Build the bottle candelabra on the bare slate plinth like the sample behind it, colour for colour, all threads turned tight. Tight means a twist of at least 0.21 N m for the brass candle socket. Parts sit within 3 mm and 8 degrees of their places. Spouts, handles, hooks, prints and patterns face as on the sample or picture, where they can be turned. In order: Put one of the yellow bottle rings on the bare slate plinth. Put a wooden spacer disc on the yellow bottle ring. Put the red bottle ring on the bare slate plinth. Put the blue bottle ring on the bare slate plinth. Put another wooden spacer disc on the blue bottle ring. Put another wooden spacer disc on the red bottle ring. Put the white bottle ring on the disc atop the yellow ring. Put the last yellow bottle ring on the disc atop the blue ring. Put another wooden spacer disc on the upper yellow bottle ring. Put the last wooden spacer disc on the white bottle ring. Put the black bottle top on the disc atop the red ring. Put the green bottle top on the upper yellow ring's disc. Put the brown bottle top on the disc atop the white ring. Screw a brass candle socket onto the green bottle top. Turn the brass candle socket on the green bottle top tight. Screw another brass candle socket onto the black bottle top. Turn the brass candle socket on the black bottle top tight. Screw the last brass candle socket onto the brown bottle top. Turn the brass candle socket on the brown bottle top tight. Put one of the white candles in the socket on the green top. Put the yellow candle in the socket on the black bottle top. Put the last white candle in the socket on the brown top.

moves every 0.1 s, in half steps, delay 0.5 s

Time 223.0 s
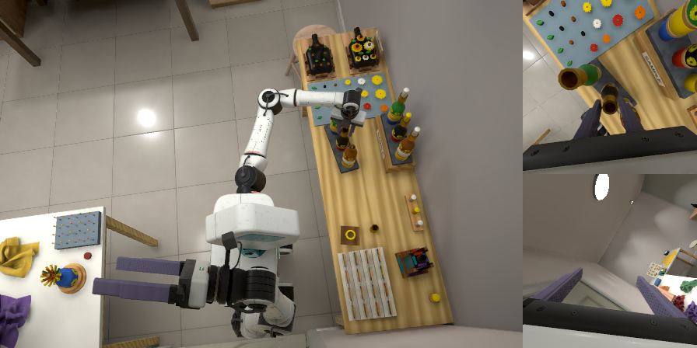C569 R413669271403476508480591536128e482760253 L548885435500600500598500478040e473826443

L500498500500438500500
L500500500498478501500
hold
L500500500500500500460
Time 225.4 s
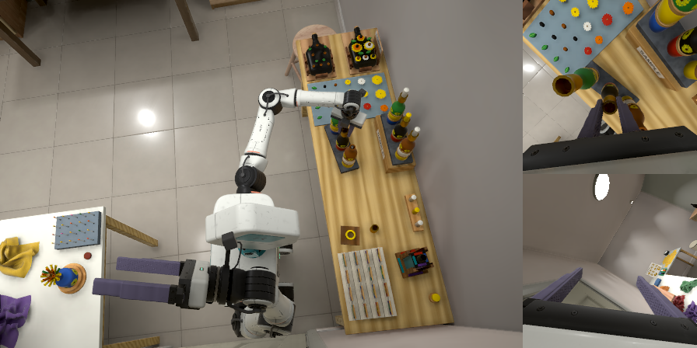C569 R413669271403476508480591536128e482760253 L548885435500600500584500446031e474826443

L500502500500608500500
L498502501500608500500
L498502501500608500500
L500502500500608500500e500498500
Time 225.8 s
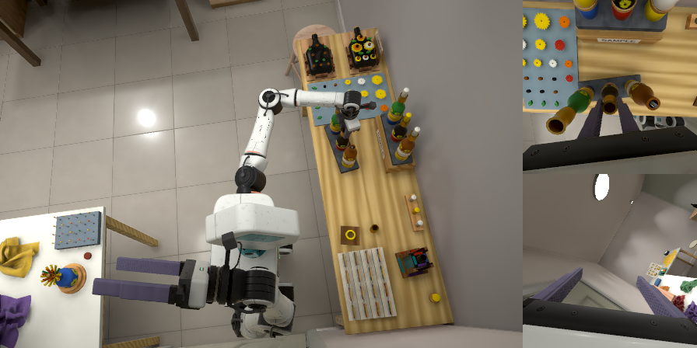C569 R413669271403476508480591536128e482760253 L548885435500600500509500400031e474826443

L500502500500606500500
L501502502500606500500
L501502502500608500500
L501502502500608500500
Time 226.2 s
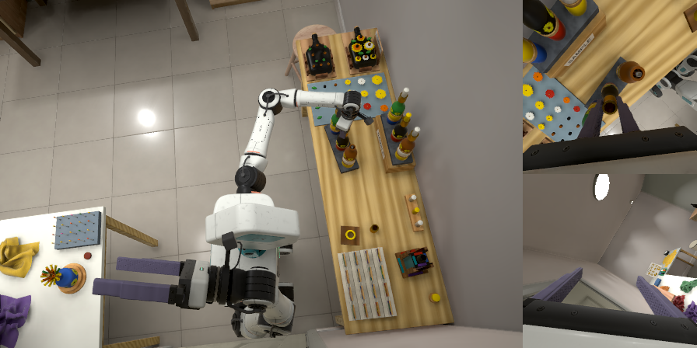C569 R413669271403476508480591536128e482760253 L548885435500600500434500425031e474826443

L501502502500608500500e496496499
L501502502500608500500
L500502500500608500500
L500502500500608500500
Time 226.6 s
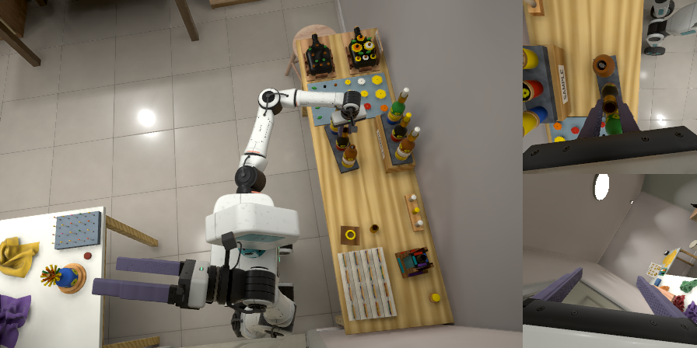C569 R413669271403476508480591536128e482760253 L548885435500600500400500496031e474826443

L500502500500610500500
L497502499500602500500
L498500501500564500500
L498500501
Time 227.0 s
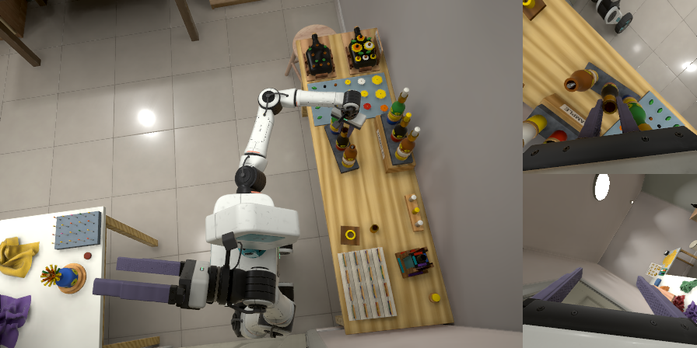C569 R413669271403476508480591536128e482760253 L548885435500600500427500569031e474826443

L500500500500506500500
hold
hold
L500500500500502500512
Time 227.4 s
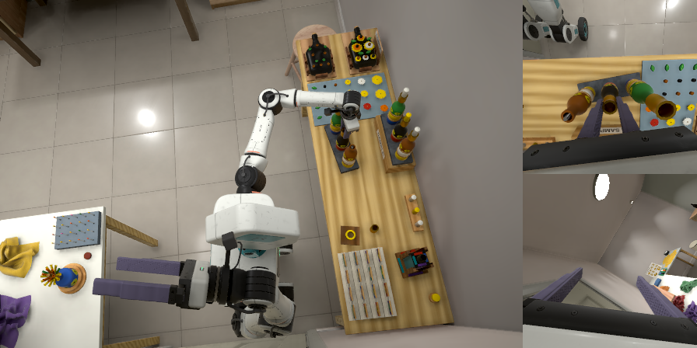C569 R413669271403476508480591536128e482760253 L548885435500600500486500599032e474827443

hold
hold
hold
L500500500500494500500
L500500500500460500500
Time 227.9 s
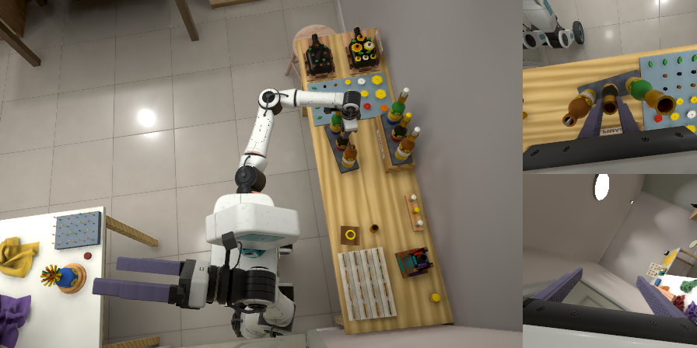C569 R413669271403476508480591536128e482760253 L548885435500600500488500599031e474827443

L500500500500424500500e496494499
L500500500500408500500
L502498499500406500500
L500500500500406500500
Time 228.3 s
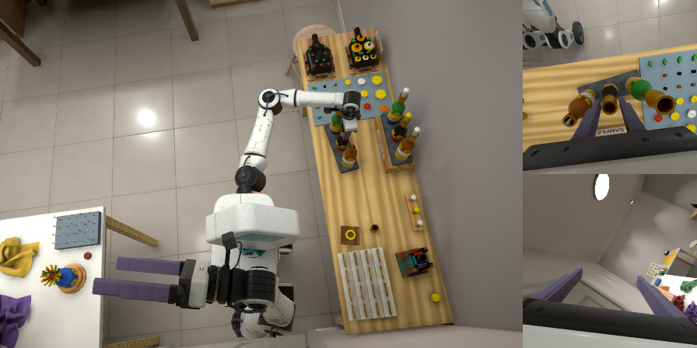C569 R413669271403476508480591536128e482760253 L548885435500600500488500599043e474827443

L500500500500406500500
L500500500500406500500
L500500500500406500500
L500502500500404500500
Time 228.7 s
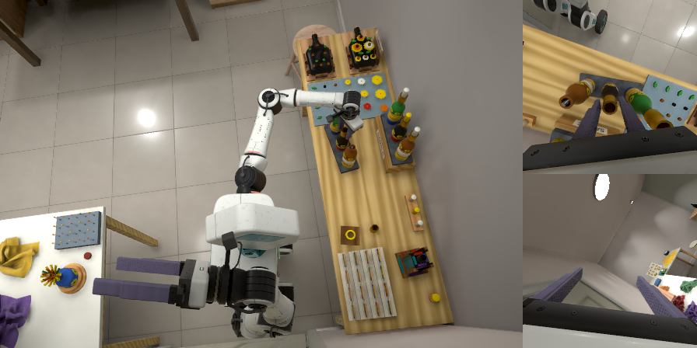C569 R413669271403476508480591536128e482760253 L548885435500600500431500572043e474826443

L500502500500404500500e496494499
L500500500500406500500
L500498500500406500500
L500500500500406500500
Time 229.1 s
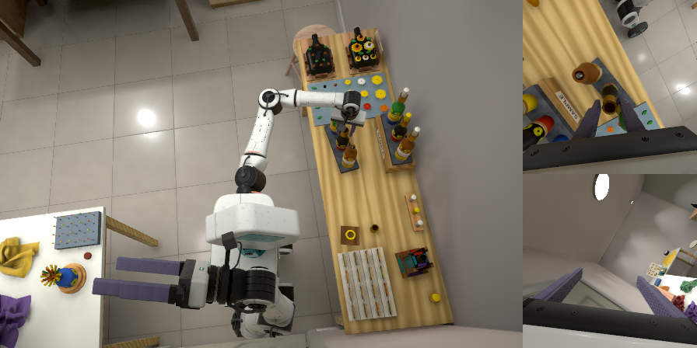C569 R413669271403476508480591536128e482760253 L548885435500600500400500509043e474826443

L501496502500412500500
L500480500500444500500
L501456497500478500500
L505432488500490500500
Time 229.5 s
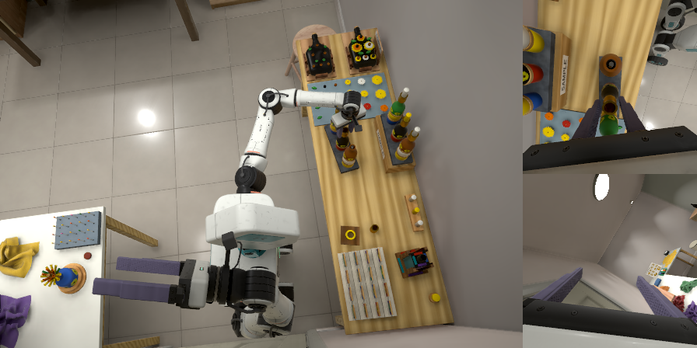C569 R413669271403476508480591536128e482760253 L548885435500600500419500442043e474826443

L508418472500488500500
L513428450500486500500e527464487
L521446428500484500500e534464483
L526470412500482500500
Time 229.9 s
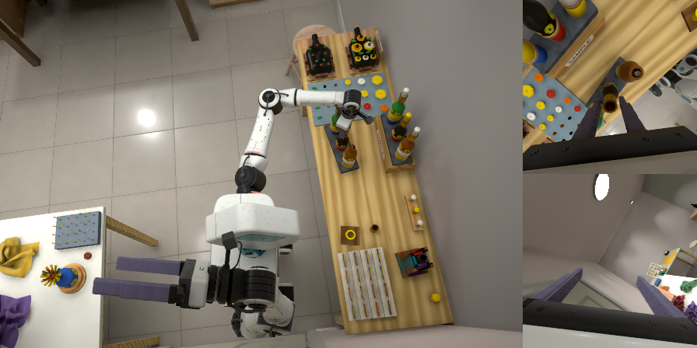C569 R413669271403476508480591536128e481760253 L548881435500600500451500413043e474825442

L529490402500480500497
L531500400500478500500
L531506400500476500500
L531516400498476501500
